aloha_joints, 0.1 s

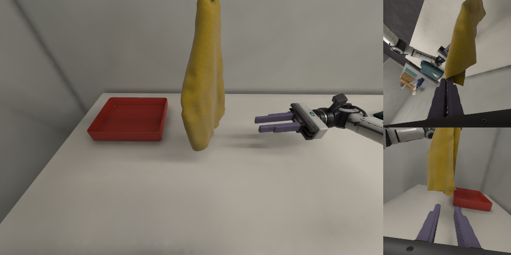R joints 68 54 -86 57 -9 86 -108, 515 -230 954, -1 99 -12, 100 1 0, 31. L joints 111 26 -64 76 -61 80 -155, 484 -29 1287, 13 -75 -64, 66 55 -51, 3. Torso joints 332. Base. Head 0 45. Camera 151 0 1303, 71 0 -71, 0 -100 0
[1.940, 0.446, -1.121, 1.327, -1.058, 1.394, -2.703, 0.02, 1.184, 0.945, -1.496, 0.995, -0.163, 1.497, -1.893, 0.24, 0.332, 0.000, 0.000, 0.000, 0.001, 0.786]

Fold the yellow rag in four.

[1.920, 0.435, -1.104, 1.289, -1.011, 1.417, -2.710, 0.04, 1.184, 0.912, -1.495, 0.937, -0.165, 1.549, -1.901, 0.24, 0.332, 0.000, 0.000, 0.000, 0.000, 0.786]
